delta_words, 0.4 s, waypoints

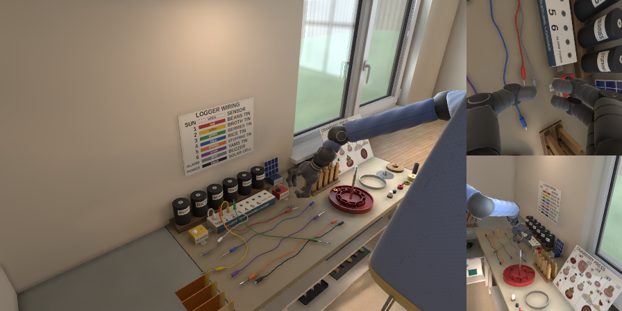R 274 815 1194, -42 87 28, -32 -43 84, 22, tips 0 -23 159, 15 21 160, -15 22 160. Base. Camera 937, -1 46 89, 100 3 0

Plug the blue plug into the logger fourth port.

R right 83 down 23 away 32 tipnear 5 ccw 15 tipright 24 open 1t500500500i500501500m500500500
